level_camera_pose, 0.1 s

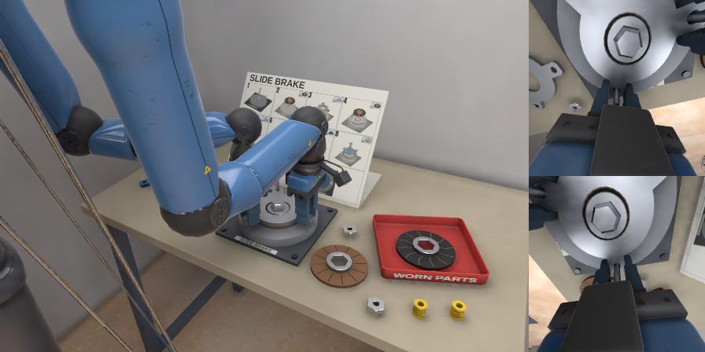R 72 533 699, 0 100 0, 53 0 85, 28. L -57 533 704, 0 100 0, 47 0 -88, 28. Base. Camera 586, -2 52 85, 100 4 0
R518633425500600500553500585028 L486633426500600500547500412028 B500500500

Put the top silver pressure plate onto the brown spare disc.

R518634425500600500553500585041 L485633426500600500548500412041
